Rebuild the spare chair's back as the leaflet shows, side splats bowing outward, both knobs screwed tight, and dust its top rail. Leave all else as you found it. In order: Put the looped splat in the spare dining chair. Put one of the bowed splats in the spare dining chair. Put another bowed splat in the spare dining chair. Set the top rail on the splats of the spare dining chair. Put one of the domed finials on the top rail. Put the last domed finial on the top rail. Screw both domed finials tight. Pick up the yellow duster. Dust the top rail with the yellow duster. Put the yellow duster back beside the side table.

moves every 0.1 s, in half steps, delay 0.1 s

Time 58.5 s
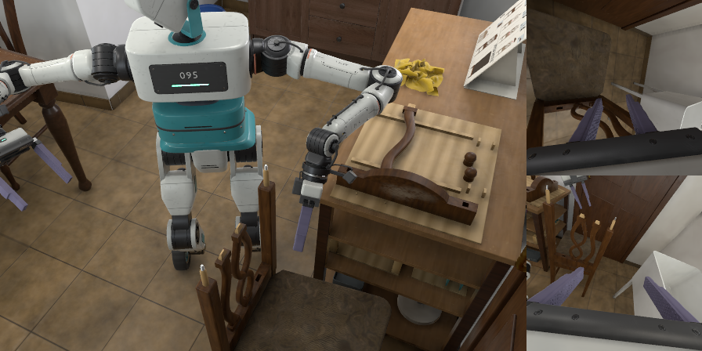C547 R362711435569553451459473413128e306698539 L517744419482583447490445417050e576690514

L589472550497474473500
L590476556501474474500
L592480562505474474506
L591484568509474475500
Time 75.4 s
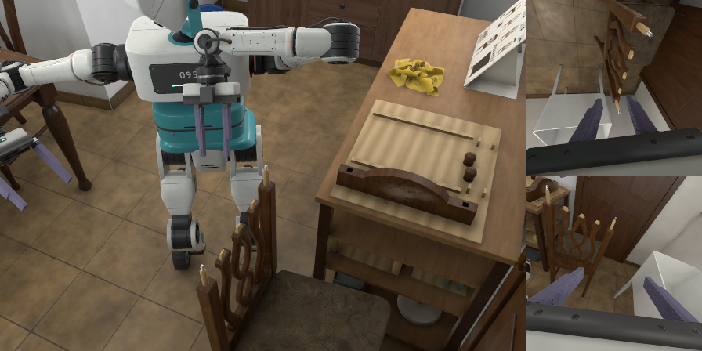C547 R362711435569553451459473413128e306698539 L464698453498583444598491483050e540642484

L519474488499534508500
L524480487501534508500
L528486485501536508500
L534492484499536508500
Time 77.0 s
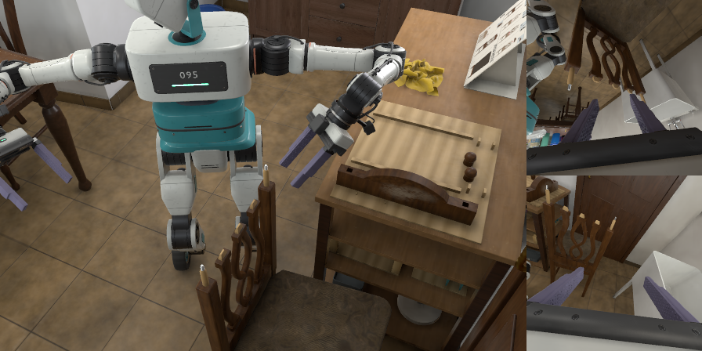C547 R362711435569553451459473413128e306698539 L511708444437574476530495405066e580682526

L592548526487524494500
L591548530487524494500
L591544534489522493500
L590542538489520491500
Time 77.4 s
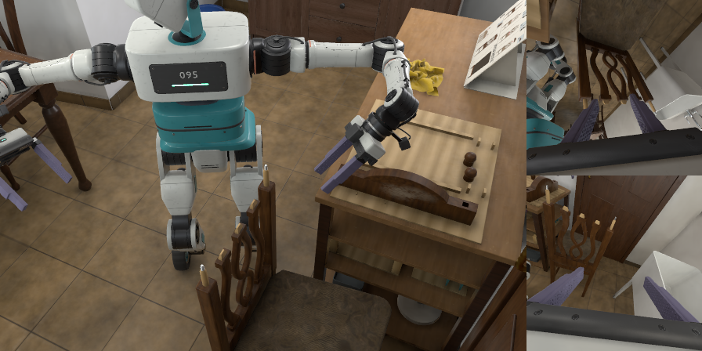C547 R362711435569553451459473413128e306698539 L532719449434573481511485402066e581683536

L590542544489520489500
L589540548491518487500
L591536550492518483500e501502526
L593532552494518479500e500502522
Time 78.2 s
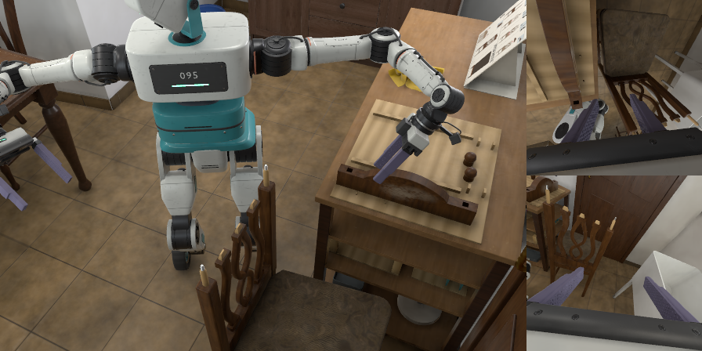C547 R362711435569553451459473413128e306698539 L573734470450586490478476406066e580682548

L571502530508512463500
L566498525510512465500
L556494520509512469500
L547492515509508473500
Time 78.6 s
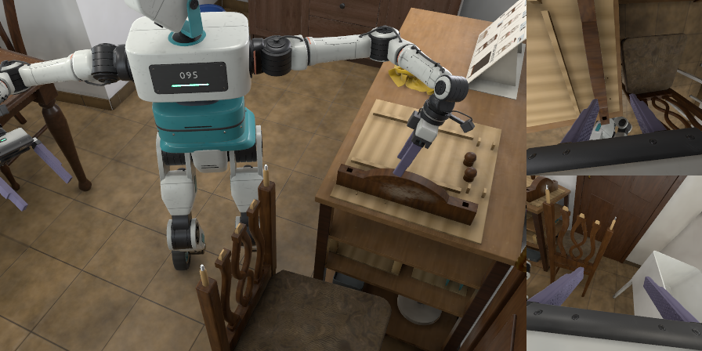C547 R362711435569553451459473413128e306698539 L589735478474596499464489408066e580682548

L531492509506506481500
L517494506505504489500
L508498503
L502500500
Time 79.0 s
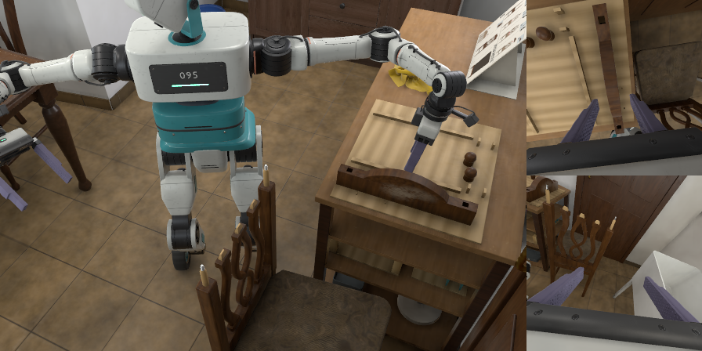C547 R362711435569553451459473413128e306698539 L597733481489599505458500409066e580682547

hold
hold
L500516500
L500536500
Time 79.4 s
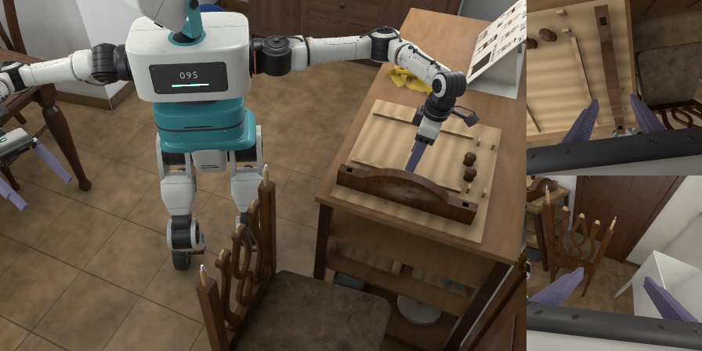C547 R362711435569553451459473413128e306698539 L597734480489599505458500409066e580682547

L500558502
L498574502
L498570502
L500558500
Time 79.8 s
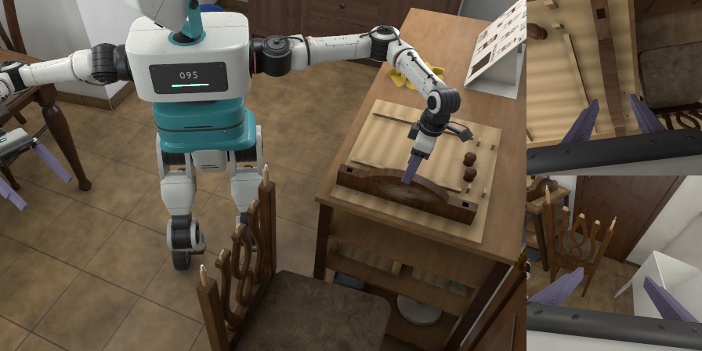C547 R362711435569553451459473413128e306698539 L596748481489599506458500409066e580681548

L500550500
L500546500
L500536500
L500526500498498500460
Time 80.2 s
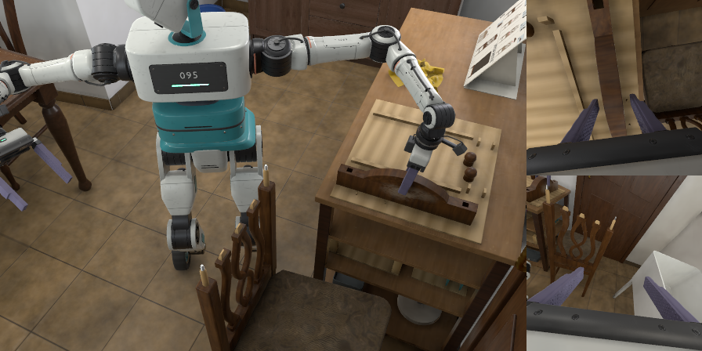C547 R362711435569553451459473413128e306698539 L596759481489599506458500409066e580681548

L500514500498500500460
L500506500500500500460
L500502500500500500460
L500500500500500500462
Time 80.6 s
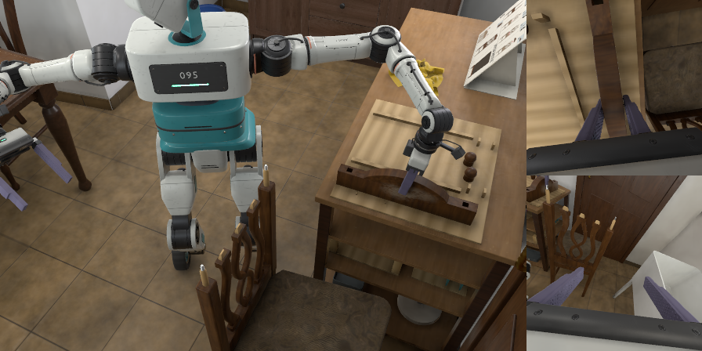C547 R362711435569553451459473413128e306698539 L596762481489599505458500409034e580682548

hold
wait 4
L500488500
L500476500
L500456500
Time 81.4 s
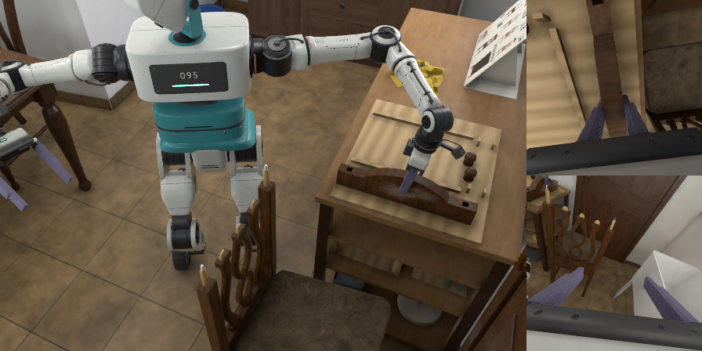C547 R362711435569553451459473413128e306698539 L596761481488599505458500409034e580681548

L498446500
L500452500
L500468500
L500484500
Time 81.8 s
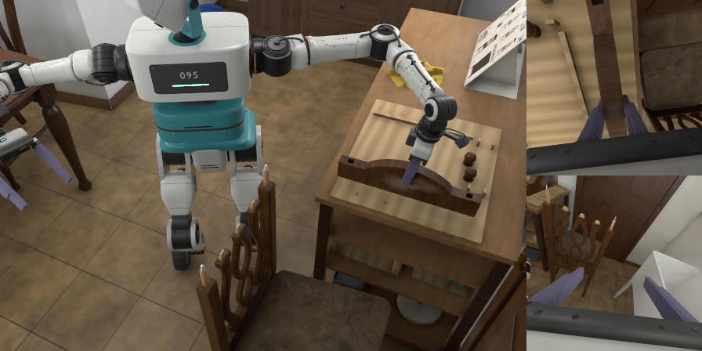C547 R362711435569553451459473413128e306698539 L596751481489599505458500409034e580681549

hold
hold
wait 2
L490490497500498504500
L481484492499496512500
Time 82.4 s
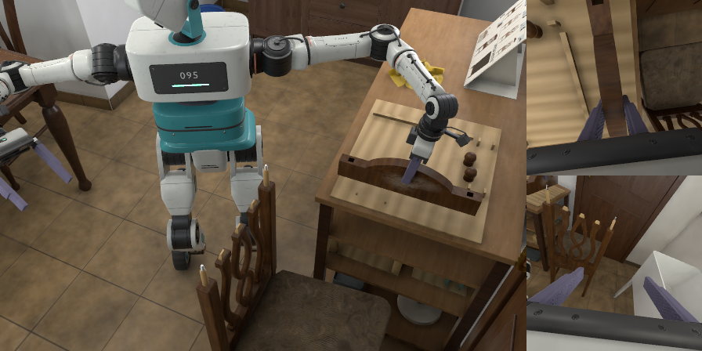C547 R362711435569553451459473413128e306698539 L596750481488599505458500409034e580681549

L465474486498492520500
L452466481497490528500
L442460476496488532500
L437454469496484532500
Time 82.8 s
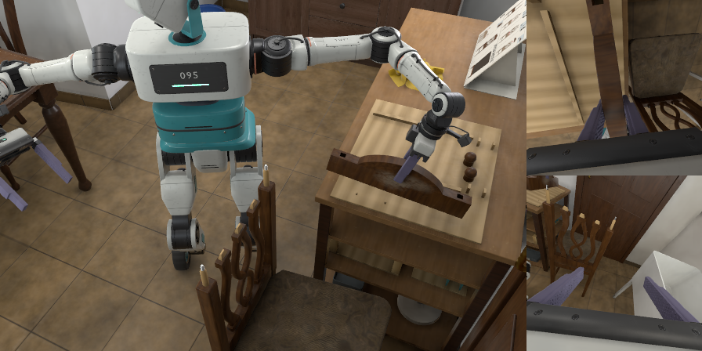C547 R362711435569553451459473413128e306698539 L588745477470595502466491407034e580681547

L432450462499482530500
L428450458499482530500
L423448449499480528500
L418446445501476524500
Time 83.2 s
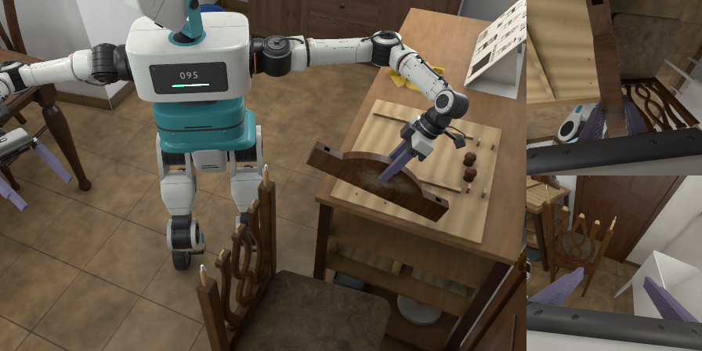C547 R362711435569553451459473413128e306698539 L572735468448586495483484403034e581682543

L416448442504474521500
L416450440504474517500
L416452440505474513500
L414452444505474509500
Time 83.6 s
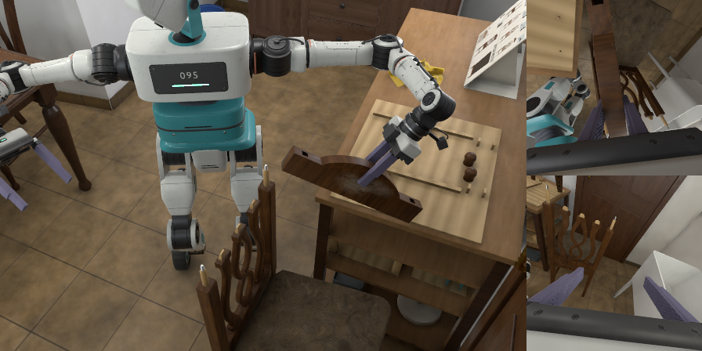C547 R362711435569553451459473413128e306698539 L553724455439578486506487401034e581683539

L413452446505472507500
L413452446505472507500
Re500502500 L413454450507472507500e496494463
L413454452508470505500e494490459
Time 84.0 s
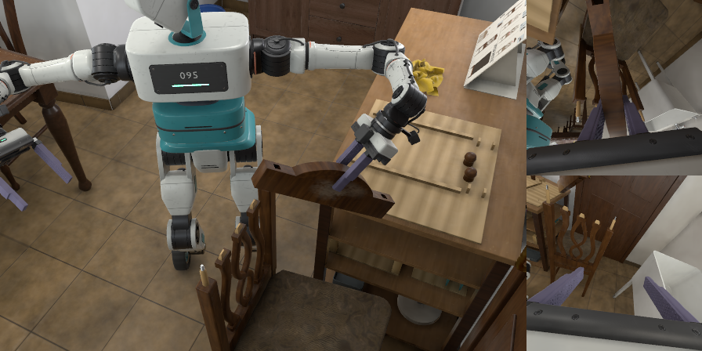C547 R362711435569553451459473413128e306698539 L534715443440577477528493404034e580683532

L412454454506470503500e491490453
L412456456508470503500e488488442
L410456458508468503500e483486434
L410458462508468501500e476478427
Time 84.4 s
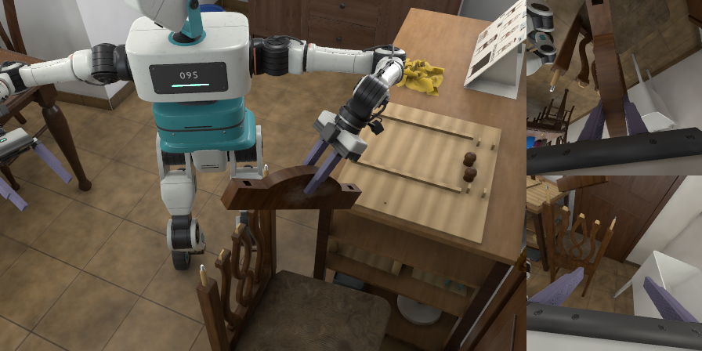C547 R362711435569553451459473413128e306698539 L514706433447579468551500414034e579681521

L413464468510468497500e470472424
L420470473513468495500e462464423
L428480480513470491500e454460425
L437488487515472488500e448460428
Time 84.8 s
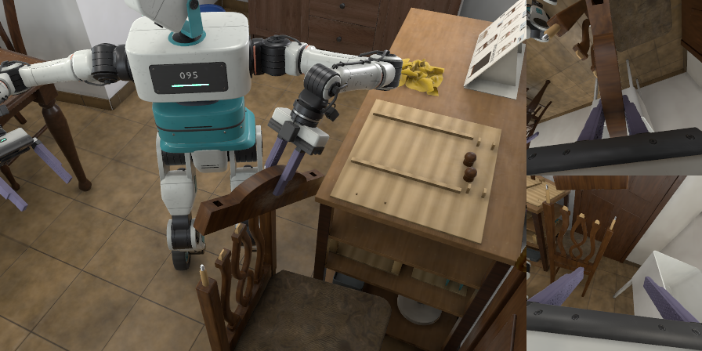C547 R362711435569553451459473413128e306698539 L496700426460584464572505431034e571674503

L446498498518476486500e443460433
L455504505520480484500e440462441
L461510508522482482500e437466447
L463512510522482482500e435472451
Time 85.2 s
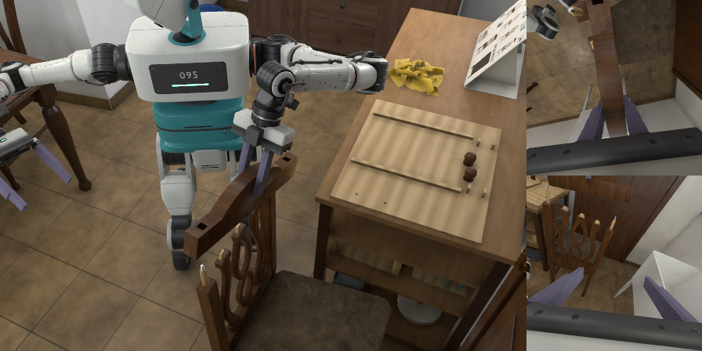C547 R362711435569553451459473413128e306698539 L484701426478594473584504446034e558665487

L466514514520484482500e440478459
L472514515516488486500e449480470
L483508512511492491500
L491502509507496495500
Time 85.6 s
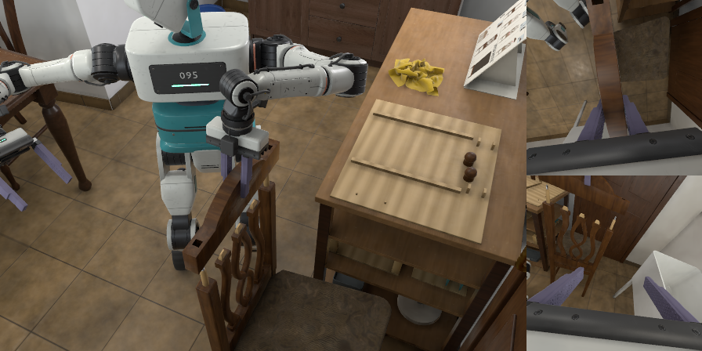C547 R362711435569553451459473413128e306698539 L477705429494599487591500458034e542659476

L495500506
hold
L500496500500500500500
hold
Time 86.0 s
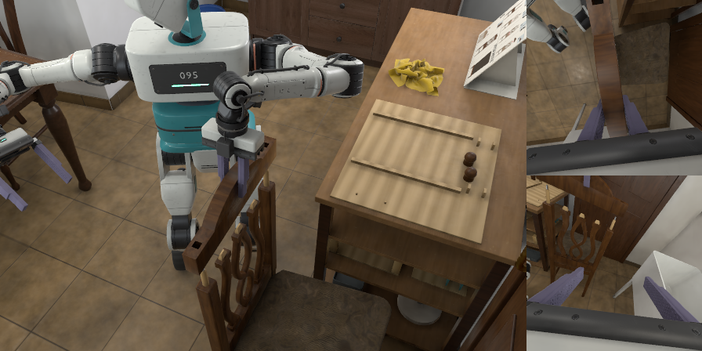C547 R362711435569553451459473413128e306698539 L476705429495599488591500458034e541659476

hold
L497496494
L494496485
L490498481
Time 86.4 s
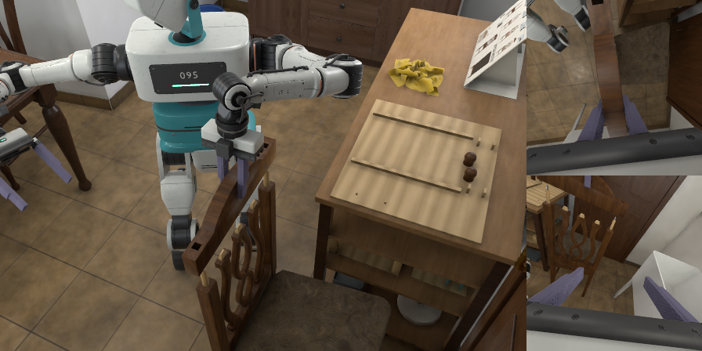C547 R362711435569553451459473413128e306698539 L476705428495599488591500458034e541659476

L490500481
L492504485
L495510489
L498514496
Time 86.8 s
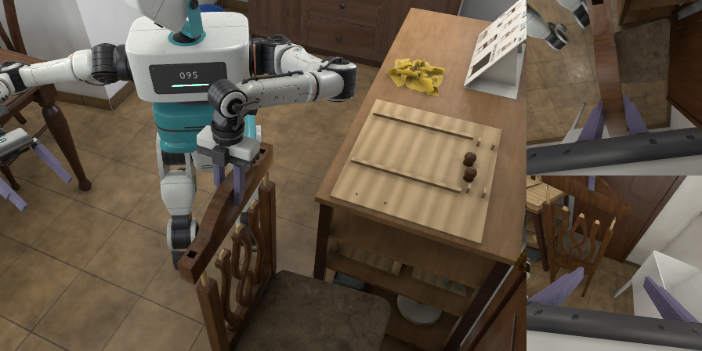C547 R362711435569553451459473413128e306698539 L474707424495599488591500458034e538659473

L498514500
L500512502
L500514500
hold
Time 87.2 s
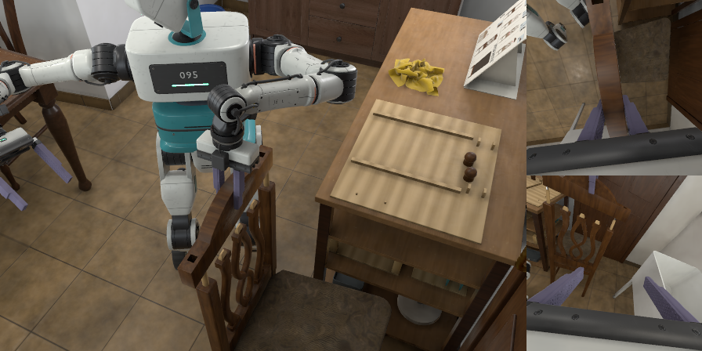C547 R362711435569553451459473413128e306698539 L474709424495599487591499458034e537661473

hold
hold
L500502500
L500488500
L500476500
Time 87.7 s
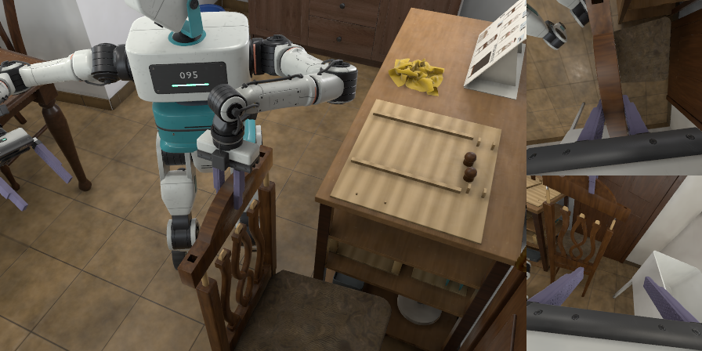C547 R362711435569553451459473413128e306698539 L474709424495599487591499458034e538661473

L498470502
L500478502
hold
hold
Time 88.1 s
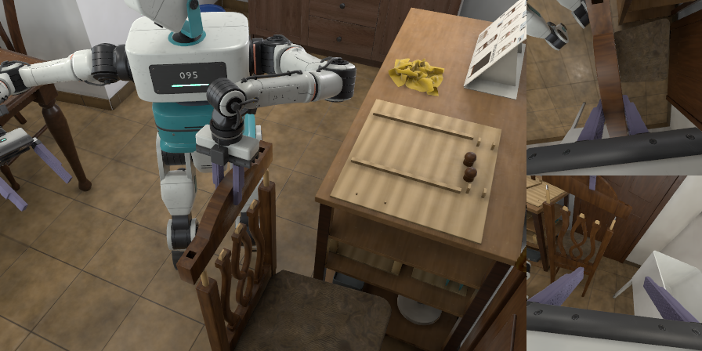C547 R362711435569553451459473413128e306698539 L474705424495599488591500458034e537659473

hold
L498496502502500498500
L500496502506500497500
L500498502511500495500
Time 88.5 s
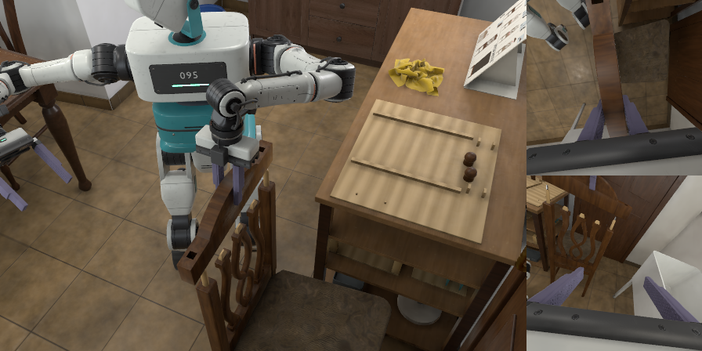C547 R362711435569553451459473413128e306698539 L474705424496599490591500458034e535659472

L502502502513500495500
L500508502508500497500e485496494
L500510502504500496500
L502514502
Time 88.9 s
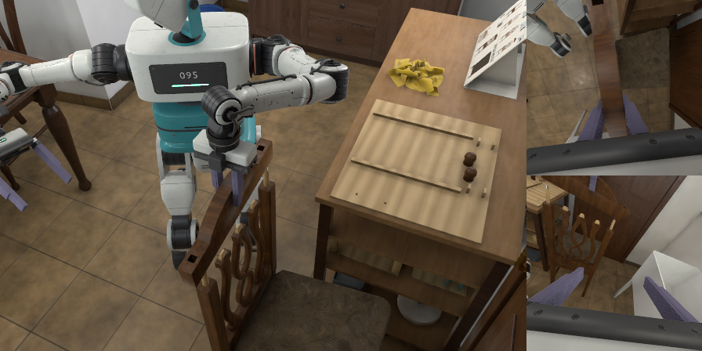C547 R362711435569553451459473413128e306698539 L474707424498600496591500458034e532659471

L502518500
L502518500
L500512500
L500514500
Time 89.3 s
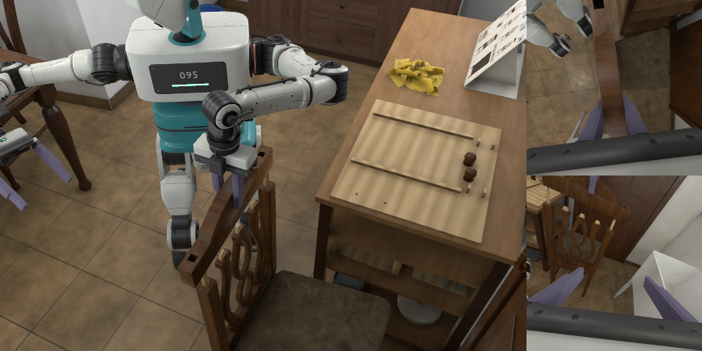C547 R362711435569553451459473413128e306698539 L474709424499600496591500458034e533660471

hold
hold
L500500500
L500488500
L500476500
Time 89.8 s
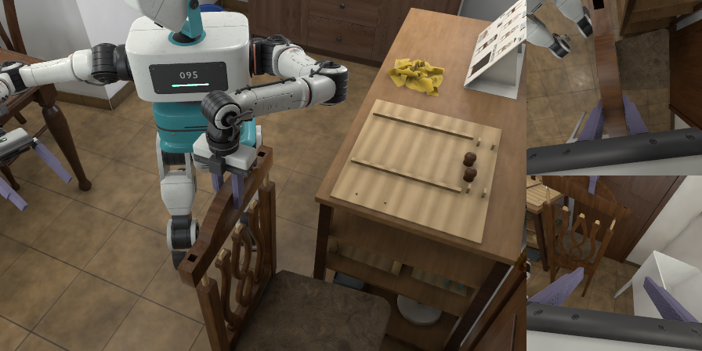C547 R362711435569553451459473413128e306698539 L474709424499600497591500458034e532660471

L500468502
hold
L500490500
hold
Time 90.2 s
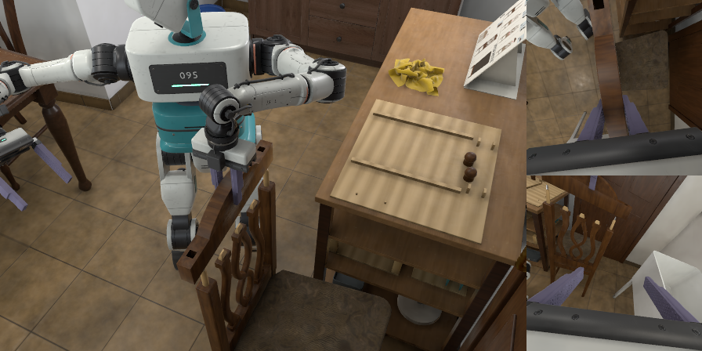C547 R362711435569553451459473413128e306698539 L474705424499600498591500458034e531658471

hold
L503496508
L506496517
L510498521498500502500
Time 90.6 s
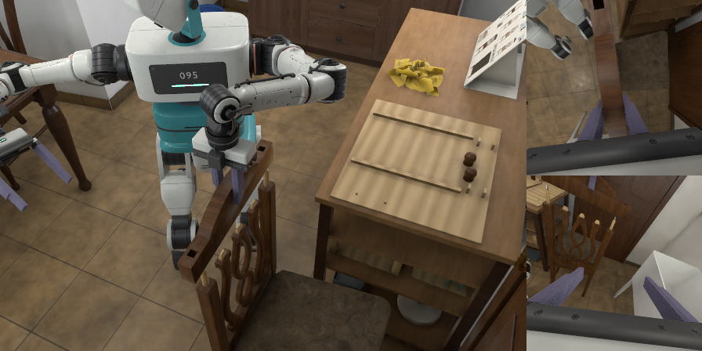C547 R362711435569553451459473413128e306698539 L474705425499600498591499458034e531658471

L510500521
L506506517
L503510510
L502514504
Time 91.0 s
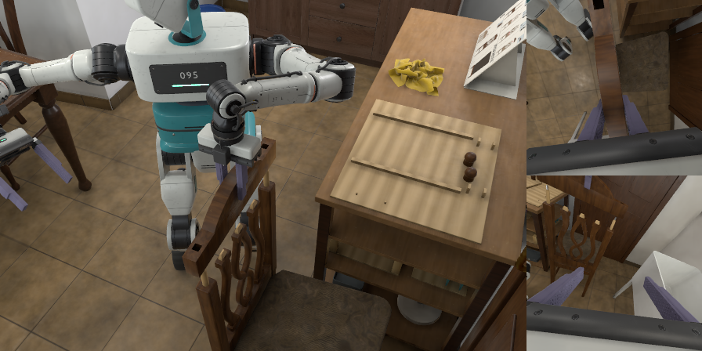C547 R362711435569553451459473413128e306698539 L476707429499600497591500458034e536659473

L500514502e506502503
L500512502e504500502
L500510500e502502500
L500504500
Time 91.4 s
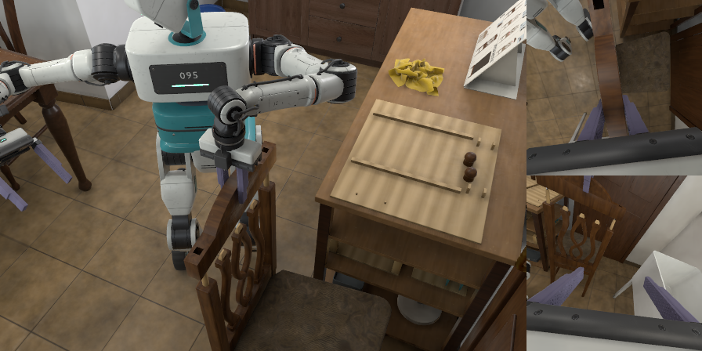C547 R362711435569553451459473413128e306698539 L476711429499600497591500458034e538660473

hold
hold
hold
L500504500
L500514500
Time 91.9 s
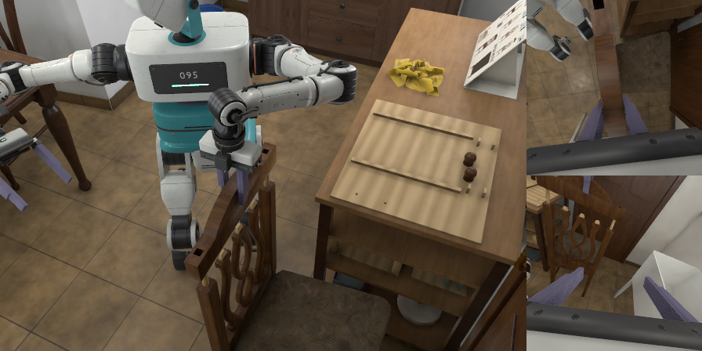C547 R362711435569553451459473413128e306698539 L476712429499600497591500458034e538661473

L500522502
L500524502
L500524500
L500524500
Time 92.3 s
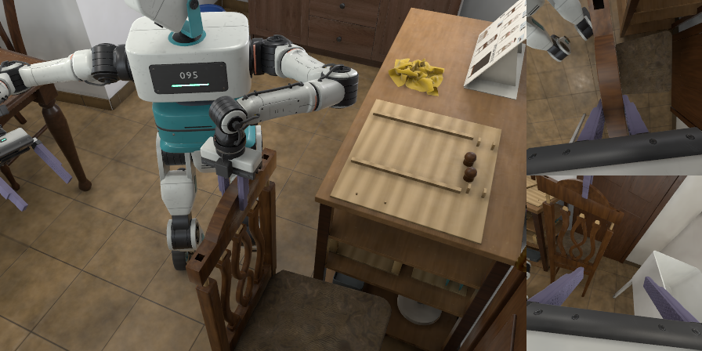C547 R362711435569553451459473413128e306698539 L476717429499600497591500458034e539663473

L500524500
L500524502
L500526502
L500524500
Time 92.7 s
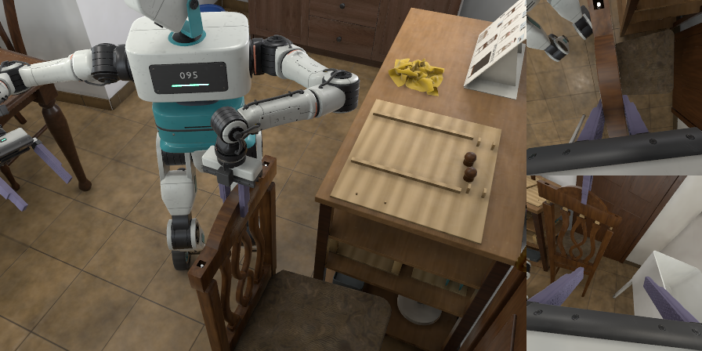C547 R362711435569553451459473413128e306698539 L476724429499600497591500458034e540666472

L500520500
L500516500
L500506502
hold
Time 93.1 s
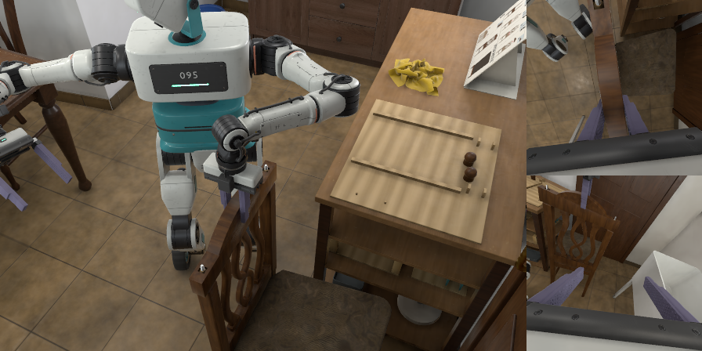C547 R362711435569553451459473413128e306698539 L476728429499600497591500458034e540669472

hold
L500502502500500500528
L500498500
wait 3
L500498500
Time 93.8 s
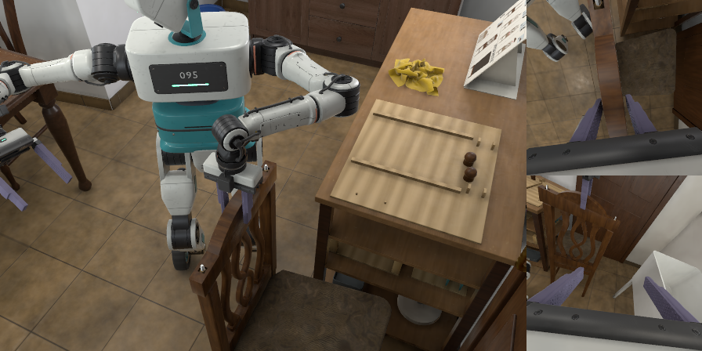C547 R362711435569553451459473413128e306698539 L476728429499600497591500458059e540669472

hold
hold
L500484502e500484504
L500462502
L500432500
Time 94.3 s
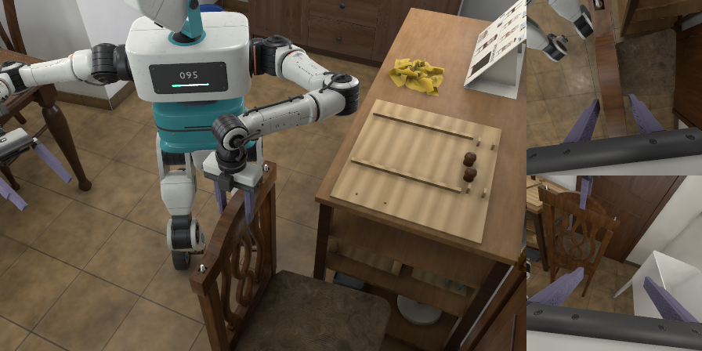C547 R362711435569553451459473413128e306698539 L476727429499600497591500458062e540668472

L504412500498500500500
L512418499489502495500
L523434494477504489500
L535450492469506487500
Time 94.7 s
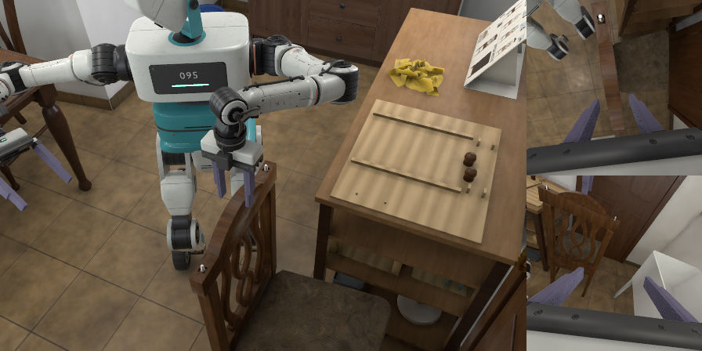C547 R362711435569553451459473413128e306698539 L477710429500600493591497458062e539660474

L543462493468508484500
L551474496470512483500e540482535
L561482499470514481500e548488541
L576490506472514479500
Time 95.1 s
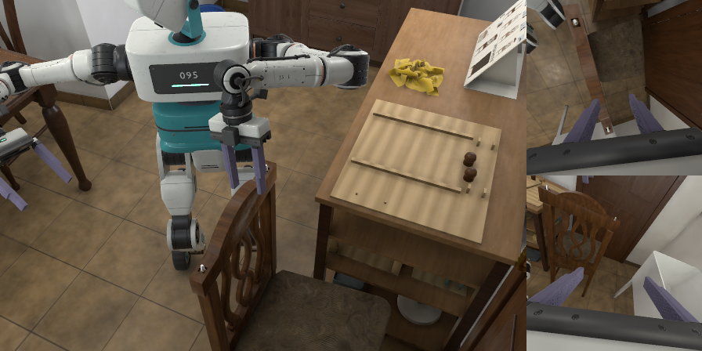C547 R362711435569553451459473413128e306698539 L487701428510594469586476455062e546655481

L587498512476516477500
L597508519482518478500
L602520525490518479500
L603528529496516479500
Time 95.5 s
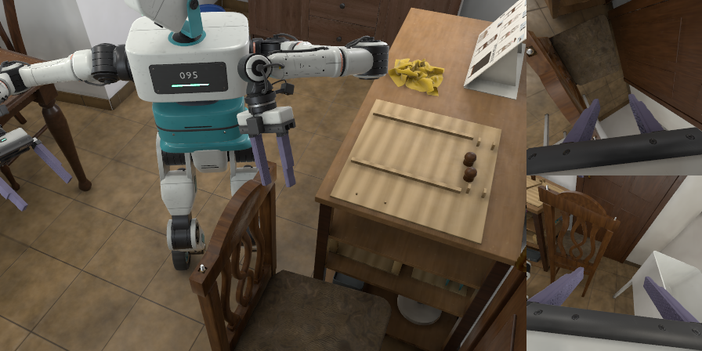C547 R362711435569553451459473413128e306698539 L506700430519584449574454451062e561658493

L601534531500516480500e559542585
L599538533504514480500
L597540535506514481500
L597544537510514481500
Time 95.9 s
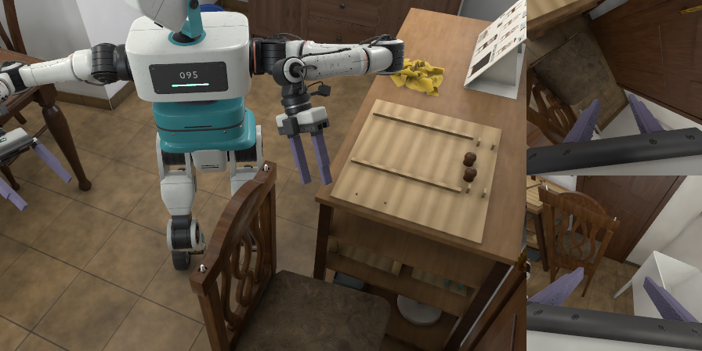C547 R362711435569553451459473413128e306698539 L528708437525580445559443443062e575669512

L597544537510512481500
L596544539512512481500
L594544541512512481500
L594546543514512479500
